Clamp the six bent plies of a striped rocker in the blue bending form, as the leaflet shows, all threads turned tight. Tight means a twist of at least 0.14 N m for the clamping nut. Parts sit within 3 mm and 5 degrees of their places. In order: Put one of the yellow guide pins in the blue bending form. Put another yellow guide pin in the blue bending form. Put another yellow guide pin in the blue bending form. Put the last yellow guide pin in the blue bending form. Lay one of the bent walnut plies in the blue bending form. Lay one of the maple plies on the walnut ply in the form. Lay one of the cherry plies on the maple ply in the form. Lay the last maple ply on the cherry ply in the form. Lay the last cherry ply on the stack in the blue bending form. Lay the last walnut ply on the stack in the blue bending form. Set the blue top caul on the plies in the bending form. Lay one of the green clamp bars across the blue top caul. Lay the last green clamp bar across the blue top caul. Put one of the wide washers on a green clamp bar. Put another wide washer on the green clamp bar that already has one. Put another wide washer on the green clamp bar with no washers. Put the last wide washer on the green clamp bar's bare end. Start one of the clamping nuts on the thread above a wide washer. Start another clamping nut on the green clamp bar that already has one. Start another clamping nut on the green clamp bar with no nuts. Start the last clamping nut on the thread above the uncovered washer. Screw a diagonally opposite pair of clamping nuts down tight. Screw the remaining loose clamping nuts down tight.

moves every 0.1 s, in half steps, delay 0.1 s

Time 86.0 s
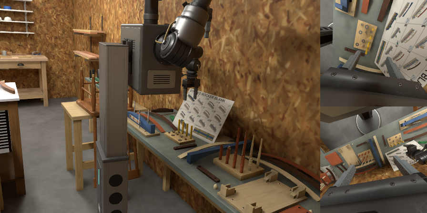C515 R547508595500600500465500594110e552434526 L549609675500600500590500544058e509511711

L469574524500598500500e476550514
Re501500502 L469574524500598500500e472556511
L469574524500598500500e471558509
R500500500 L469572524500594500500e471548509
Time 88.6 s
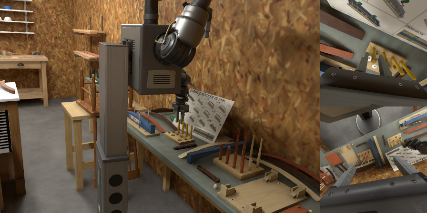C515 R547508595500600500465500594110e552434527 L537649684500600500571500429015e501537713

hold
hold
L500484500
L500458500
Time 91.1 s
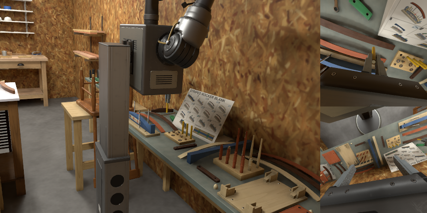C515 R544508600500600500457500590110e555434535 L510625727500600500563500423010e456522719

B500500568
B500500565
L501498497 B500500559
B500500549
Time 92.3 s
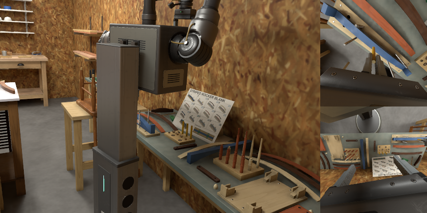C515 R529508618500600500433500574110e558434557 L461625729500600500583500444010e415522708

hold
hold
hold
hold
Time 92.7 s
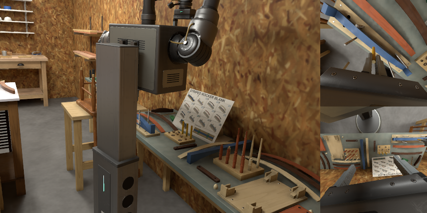C515 R528508618500600500433500574110e558434557 L460626729500600500583500444010e415522708

L504478516500502500500
L505454535500504500500
L498432555500508500500
L487424564500510500500
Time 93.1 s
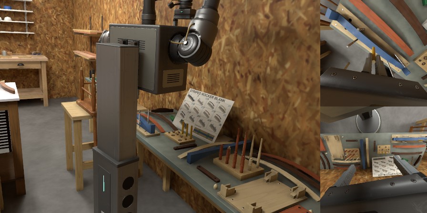C515 R528508618500600500433500574110e558434557 L461619734500600500582500442010e415519708

L469434568500510500500
L452456569501510502500
L437490564501510502500
L433520557501510502500
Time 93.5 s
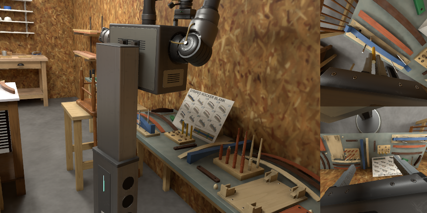C515 R529508618500600500433500574110e558434557 L454607748500600500577500436010e415516708

L430554550500510500500
L433576542502510499500
L440590533503508501500
L455590522503506501500
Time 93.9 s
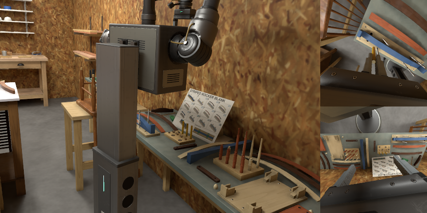C515 R528508618500600500433500574110e558434557 L439620758500600499572499431010e418523709

L473582513
L489564504502502499500
L500536500
hold
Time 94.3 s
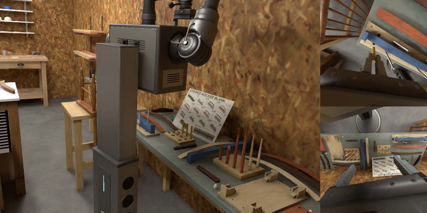C515 R528508618500600500433500574110e558434557 L434635761500600500571500429010e423531709

L501500497
hold
hold
L503514501
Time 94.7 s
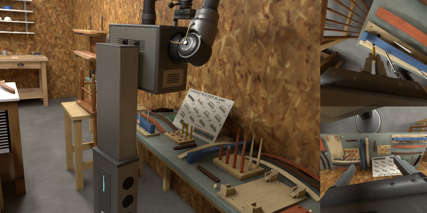C515 R528508618500600500433500574110e558434557 L434636761500600500571500429010e422531709

L503530503498500501500
L505538502
L505536502
L503530501
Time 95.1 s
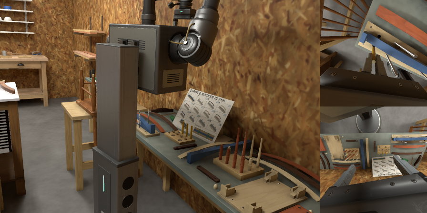C515 R528508618500600500433500574110e558434557 L435642761500600499571500429010e428537709

L500526500
L500524500
L500522500
L500514500
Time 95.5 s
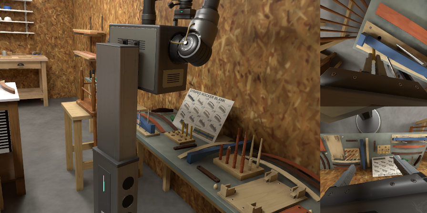C515 R528508618500600500433500574110e558434557 L435648761500600499571500429010e431542709

hold
hold
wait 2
L500500500500500500526
hold
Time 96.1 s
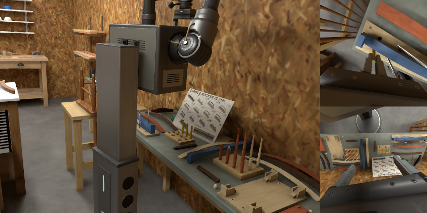C515 R528508618500600500433500574110e558434557 L435649761500600500571500429010e431543709

hold
hold
hold
hold
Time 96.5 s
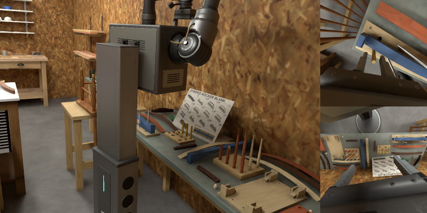C515 R528508618500600500433500574110e558434557 L435649762500600499571500429036e431543709

R503504497500502500500 L501494497
R522524489500508500500 L502466499
R545548478500516500500 L504434499
R570572465500522500500 L514412488
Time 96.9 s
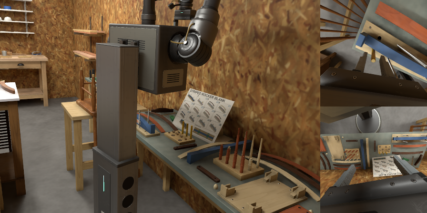C515 R531511617500600500436500577110e564436556 L435644762500600500571500429036e427537709

R583588456500528500500 L534408471
R589594453500530500500 L558424451
R587596454500532500500 L578446436
R586596457500532500500 L593472426
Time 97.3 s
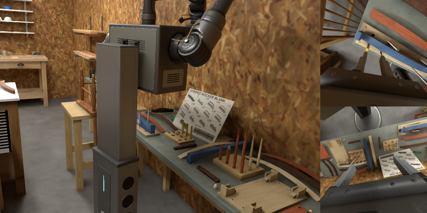C515 R548530608500600500453500588110e584445554 L444628754500600500571500429036e417525708

R584594457500530500500e575550478 L601492420
R587594458500530500500 L606504414
R588596456500530500500 L607508412e543502511
R587596454501530497500 L607512412e559502513
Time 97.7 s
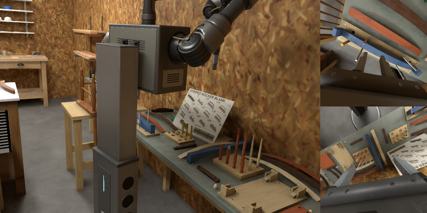C515 R566550599499600500474500597110e600457549 L465626737500600500571500429036e423524710

R587594454501532497500 L607512413
R586594457500532500500 L606516414
R586596457500532500500 L606516414
R586596457499530498500e549578456 L604516415
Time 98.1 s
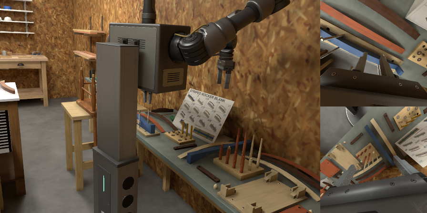C515 R584571590499600500497500600110e615474542 L487629719500600500571500429036e439527712

R586594457499530498500e548588448 L604514415e601518498
R588594456502530499500e545596441 L605514412
R584590457502530499500e541598436 L606512414
R571576463501526497500e530586445 L604514415
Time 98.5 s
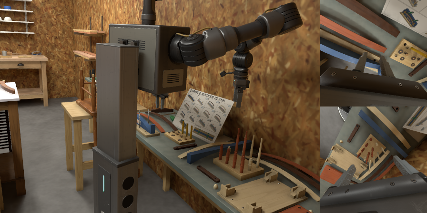C515 R602591581499600500519500598110e624493530 L509632701500600500571500429036e461532711

R553558472499520498500e517562463 L604514415
R527530487 L604514415
L599514419
L583512432
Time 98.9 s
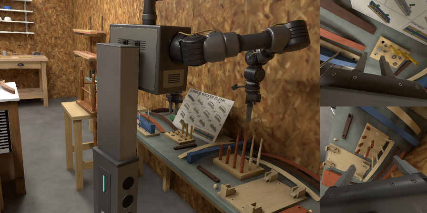C515 R612601575500600500530500595110e626501525 L532635683500600500571500429036e486537702

L561510449
L534504471
L511500491
hold
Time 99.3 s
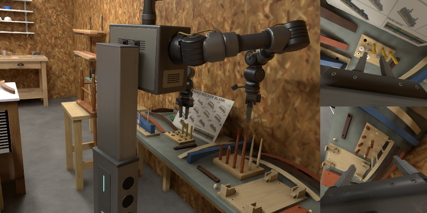C515 R612601576500600500530500595110e626501525 L543637674500600500571500429036e494539697

R499498503
L498500501
hold
L500502500502502499500
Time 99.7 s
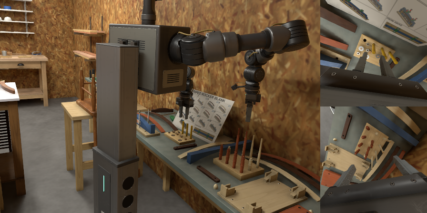C515 R612601576500600500530500595110e626501525 L543637674500600499571500429036e494539697

L501514504
L500528506
L500538504
L500542500
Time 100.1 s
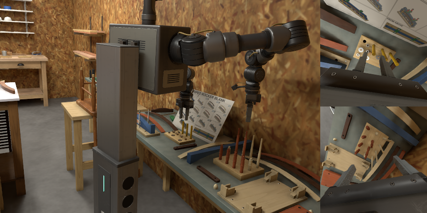C515 R612601576500600500530500595110e626501525 L543641675500600500570500429036e494542696

L500538500
L500532500
L500518500
hold
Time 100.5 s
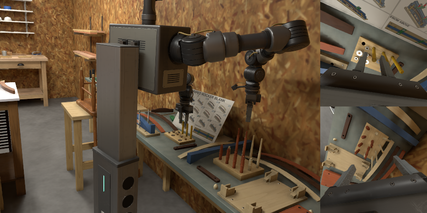C515 R612601576500600500530500595110e626501525 L543648675500600500570500429036e495547694

hold
hold
L500500500500500500464
hold
hold
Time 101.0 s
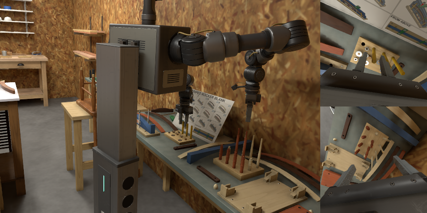C515 R612601576500600500530500595110e626501525 L543648675500600500570500429035e495547694

hold
hold
hold
L498482501
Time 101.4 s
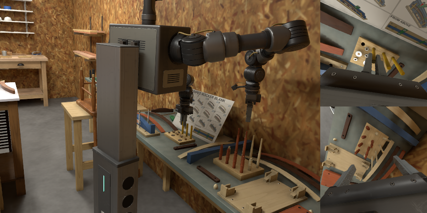C515 R612601576500600500530500595110e626501525 L543648675500600500570500429010e495547694

L498452501
L493428505
L484422515e483442526
L468434532
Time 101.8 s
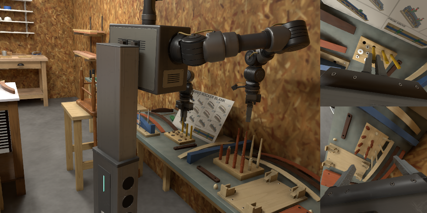C515 R612601576500600500530500595110e626501525 L542638676501600501570500429010e492538698

L444452555
L424472574
L413486589
L410492597
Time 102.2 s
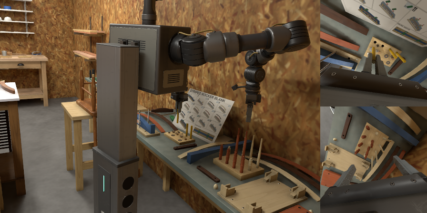C515 R612601576500600500530500595110e626501525 L530629688500600500570500429010e476532707

L410494599
L411494601e409480521
L414496602
L413496604
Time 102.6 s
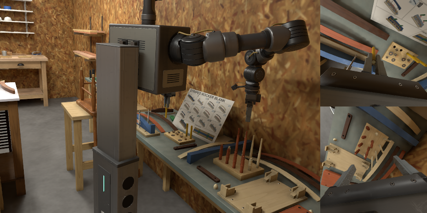C515 R612601576500600500530500595110e626501525 L511628709500600500570500429010e456528712

L414496602
L412494602
L414494602
L413496600
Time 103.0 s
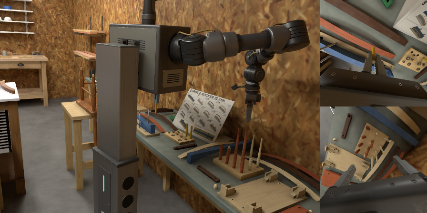C515 R612601576500600500530500595110e626501525 L492627731500600500570500429010e442526713

L412496598e471488499
L409494595e481492501
L404492593
L396498583
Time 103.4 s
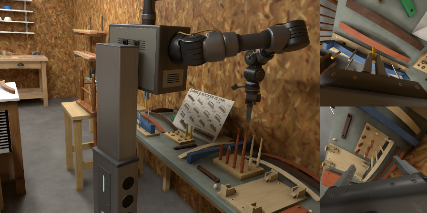C515 R612601576500600500530500595110e626501525 L474626751500600500570500429010e437525712

L392502574
L397510559
L415522541
L441536524
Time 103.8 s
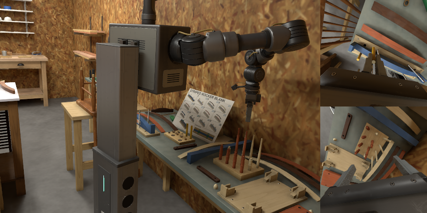C515 R612601576500600500530500595110e626501525 L452627766501600500570499429010e436530712

L472548511
L490542502
L499522498
hold
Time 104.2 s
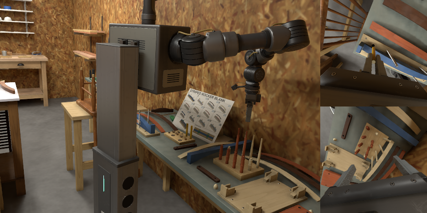C515 R612601576500600500530500595110e626501525 L446635768500600500570500429010e439537711

hold
L500498500
hold
hold
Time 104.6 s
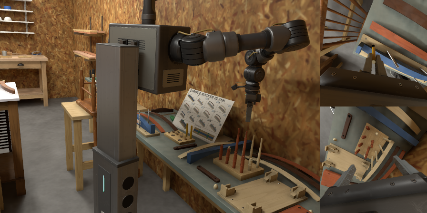C515 R612601576500600500530500595110e626501525 L446635768500600500570500429010e439537711

L500516500
L497532499
L497540499498498501500
L496538500
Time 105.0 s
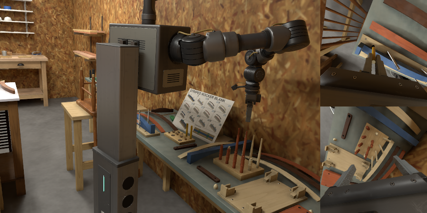C515 R612601576500600500530500595110e626501525 L446640768500600500570500429010e443542710

L500532500
L500528500
L500526500
L498522501
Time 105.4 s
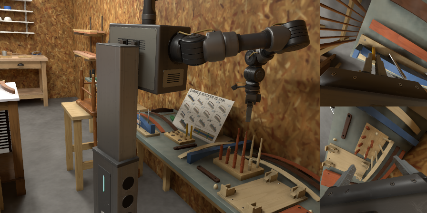C515 R612601576500600500530500595110e626501525 L445646768500600499571500429010e448551707

L500514500
hold
hold
L500502500502500499526
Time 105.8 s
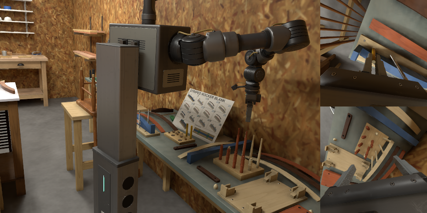C515 R612601576500600500530500595110e626501525 L445649768500600499571500429010e449553706

hold
L500500500500500500500
hold
L500494500
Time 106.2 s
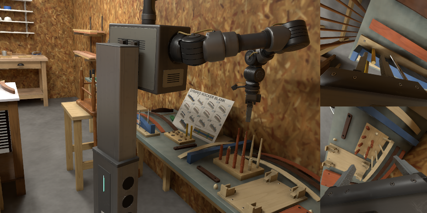C515 R612601576500600500530500595110e626501525 L445649768500600500571500429036e448552707

L498468501
L501438497
L512418487
L527412472
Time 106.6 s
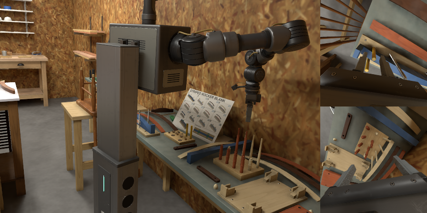C515 R612601576500600500530500595110e626501525 L446641767500600500571500429036e440539710

L545422452
L564438435
L580466420e466460496
L590488412
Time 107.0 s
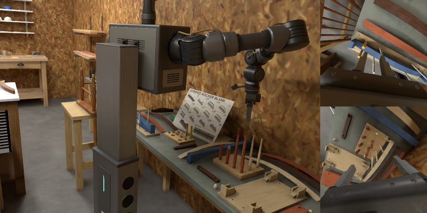C515 R612601576500600500530500595110e626501525 L456626757500600501570500429036e427526711

L595502405
L596506407
L594512408
L592512407
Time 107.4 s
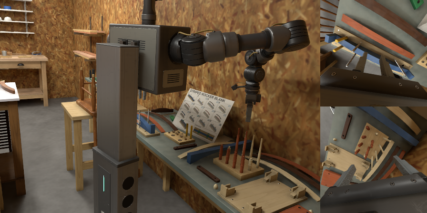C515 R612601576500600500530500595110e626501525 L476626738500600500571500429036e431526712

L593514404
L594514406e571514504
L591514409e576510502
L593512409
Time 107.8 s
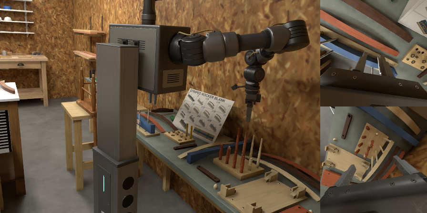C515 R612601576500600500530500595110e626501525 L495629718500600500571500429036e446529712

L593512409
L591512409
L591514409
L591512409
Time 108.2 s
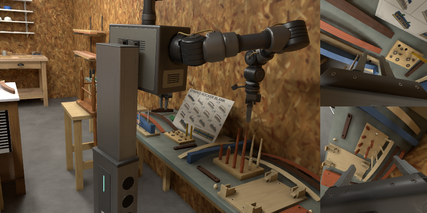C515 R612601576500600500530500595110e626501525 L515632699500600500571500429036e465534710

L593512409
L592512407500502500500
L592514407e606516448
L590512412
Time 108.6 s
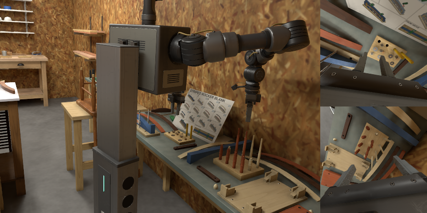C515 R612601576500600500530500595110e626501525 L534634680500600500570500429036e488539701

L574510427
L553508444
L527504470
hold
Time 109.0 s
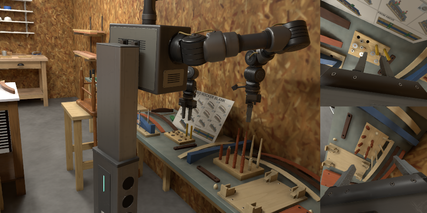C515 R612601576500600500530500595110e626501525 L548637665499600500570500429036e501541692

L499500503
hold
hold
L501514502
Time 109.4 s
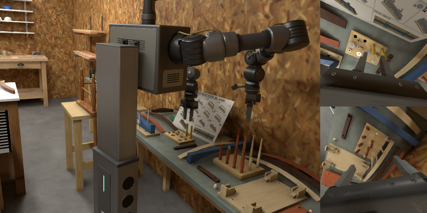C515 R612601576500600500530500595110e626501525 L549637665500600500570500429036e501541692

L501530502
L498540501502498499500
L498542501
L500538500499500498500
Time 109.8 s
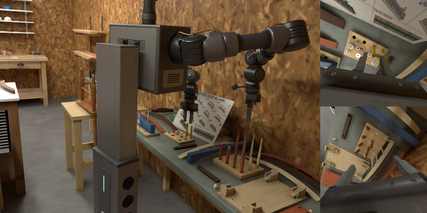C515 R612601576500600500530500595110e626501525 L549643665500600500571500429036e501546690

L500532500
L500518500
hold
hold
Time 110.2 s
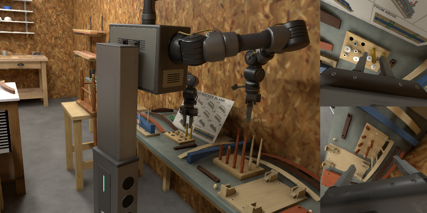C515 R612601576500600500530500595110e626501525 L549648666500600500570500429036e501549689

L498500501500500500464
hold
hold
hold
hold
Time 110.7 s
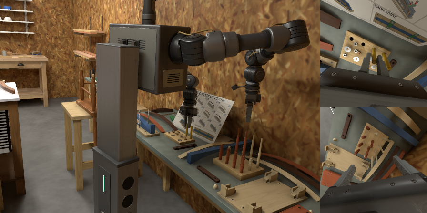C515 R612601576500600500530500595110e626501525 L549649666500600500570500429011e501549689

hold
L500494500
L500466500
L497434499
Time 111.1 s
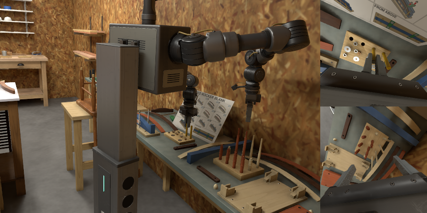C515 R612601576500600500530500595110e626501525 L549646666500600500570500429010e501548690

L484420502
L464426506
L432442514e457444543
L401456521e433442553
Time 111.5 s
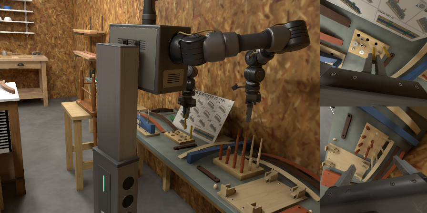C515 R612601576500600500530500595110e626501525 L541631667501600500570500429010e495537697

L379468525
L366474526
L364478527
L364482527
